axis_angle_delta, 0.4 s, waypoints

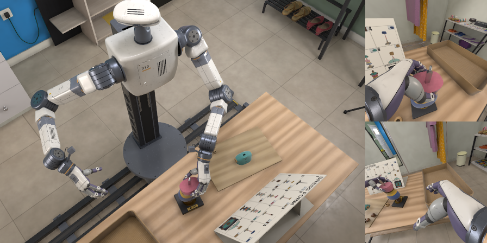R 381 -433 286, 20 74 -64, 97 -26 0, 96, tips 15 -12 123, 21 106 124, 4 106 125, -13 107 122, -28 104 102. L 587 -110 209, -9 -66 -75, -99 13 0, 63, tips 16 -8 124, 21 -86 125, 4 -85 126, -12 -83 122, -28 -82 109. Base. Camera 1061 -454 1673, -45 29 -84, 55 84 0

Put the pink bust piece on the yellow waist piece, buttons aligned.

right position: 0.0 0.0 0.0; thumb: 0.0 0.0 0.0
left position: 0.0 0.0 -0.8; rotation: -0.03 -0.12 0.99 0.9; gripper: 4.9; thumb: 0.0 -2.9 -0.4; index: 0.0 1.6 -0.1; middle: 0.1 1.0 -0.1; ring: 0.0 0.3 -0.1
base: 0.0 0.0 0.0
